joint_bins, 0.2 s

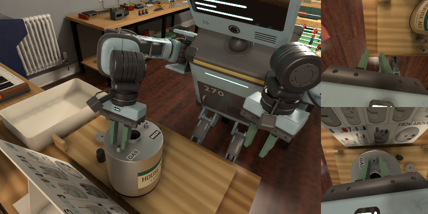R joints 138 24 -90 77 -87 90 -135, 629 -122 1020, 25 4 -97, 15 -99 0, 26. L joints 151 39 -92 100 -65 102 -132, 477 184 1076, 0 0 -100, -27 -96 0, 30. Torso joints 340. Base. Camera 889 169 1432, -67 -43 -61, -57 82 5

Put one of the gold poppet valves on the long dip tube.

132 144 131 153 133 135 139 59 128 128 128 128 128 128 128 69 128 128 128 128
